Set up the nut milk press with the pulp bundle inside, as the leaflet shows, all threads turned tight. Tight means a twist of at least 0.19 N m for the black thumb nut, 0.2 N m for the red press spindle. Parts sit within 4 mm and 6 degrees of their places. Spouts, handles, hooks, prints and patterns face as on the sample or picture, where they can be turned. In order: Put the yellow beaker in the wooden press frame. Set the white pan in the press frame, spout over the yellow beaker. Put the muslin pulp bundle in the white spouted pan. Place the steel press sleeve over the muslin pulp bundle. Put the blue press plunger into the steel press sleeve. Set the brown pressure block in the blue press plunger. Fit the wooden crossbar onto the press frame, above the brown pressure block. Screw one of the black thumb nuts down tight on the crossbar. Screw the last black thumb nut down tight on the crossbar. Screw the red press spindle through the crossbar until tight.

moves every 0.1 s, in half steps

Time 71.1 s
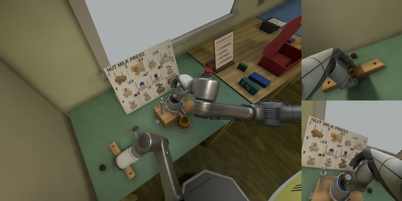C555 R517645364475596511486485598057t513514634i526587635m507587635r489543571e611642326 L445690296469594514576516563032t514476634i526428636m506428635r489457571e514656225

Lt503470491i498514496m500512495
Lt502472492r500500497
Lt502472492i498515496m499513495r500500497
Lt502473492r500500497
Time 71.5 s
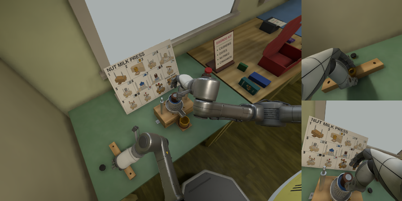C555 R517645364475596511486485598057t513514634i526587635m507587635r489544571e611642326 L444691296469594514576516563029t515474634i525428636m507428635r489457567e514656225

Lt502473491r500500497
Lt502472491r500499497
Lt502473491r500499497
Lt502473492r500499497
R500498500 Lt502473492r500499498
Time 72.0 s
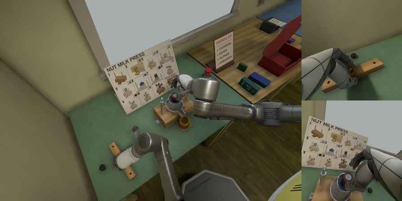C555 R516645364475596511486485598057t513514634i526587635m507587635r489544571e611642326 L444691296468594513576517563029t515473634i525428636m506428635r489456562e514656225

Lt502473492r500499498
Lt502473492r500499499
Lt501473491r500498499
Lt501473491
R509496504502496498500t500499500i500502500m500501500 L504494499498502500500t501473492e490500498
